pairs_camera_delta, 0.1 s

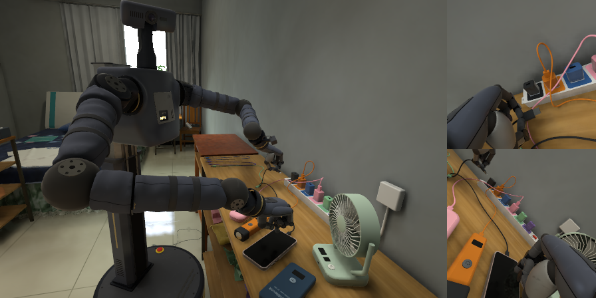R 153 228 629, 29 89 36, 81 -42 40, 0, tips 21 44 80, 17 46 124, 6 43 75, -10 40 66, -21 34 61. L 228 98 985, 7 96 26, -86 19 -48, 0, tips 18 -38 105, 19 -52 107, 6 -45 63, -10 -42 56, -22 -42 51. Base. Camera 442, 3 -96 -28

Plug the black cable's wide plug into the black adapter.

R: position x=+0 y=+0 z=+0 thumb thumb_x=+0 thumb_y=+0 thumb_z=+0 index index_x=+0 index_y=+1 index_z=+1 middle middle_x=+0 middle_y=+0 middle_z=+0 ring ring_x=+0 ring_y=+0 ring_z=+0 little little_x=+0 little_y=+0 little_z=+0 | L: position x=+0 y=-5 z=-1 rotation rx=+1.9 ry=+4.8 rz=+1.4 thumb thumb_x=+2 thumb_y=-9 thumb_z=-5 index index_x=+2 index_y=+8 index_z=-5 middle middle_x=+0 middle_y=+1 middle_z=+0 ring ring_x=+0 ring_y=+0 ring_z=+0 little little_x=+0 little_y=+0 little_z=+0 | base forward=+0 left=+0 turn_left=+0.0
